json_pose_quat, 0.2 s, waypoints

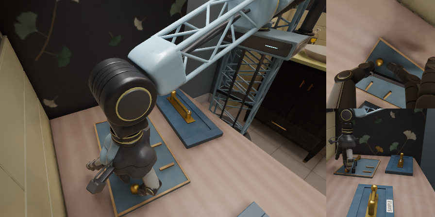R 952 160 48, 0 0 -100, 26 -96 0, 32, tips 0 -29 176, 30 123 159, 0 26 178, -30 125 157. Base. Camera 1058 355 461, -56 -55 -61, -73 68 5
{"arm": {"position": [0.952, 0.160, 0.048], "rotation": [0.001, 0.991, 0.133, -0.001], "gripper": 0.032, "thumb": [0.000, -0.029, 0.176], "index": [0.030, 0.123, 0.159], "middle": [0.000, 0.026, 0.178], "ring": [-0.030, 0.125, 0.157]}, "base": [0.000, 0.000, 0.000]}

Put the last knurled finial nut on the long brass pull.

{"arm": {"position": [0.951, 0.161, 0.036], "rotation": [-0.001, 0.991, 0.132, -0.001], "gripper": 0.031, "index": [0.030, 0.125, 0.156], "ring": [-0.030, 0.125, 0.158]}, "base": [0.001, 0.000, 0.000]}
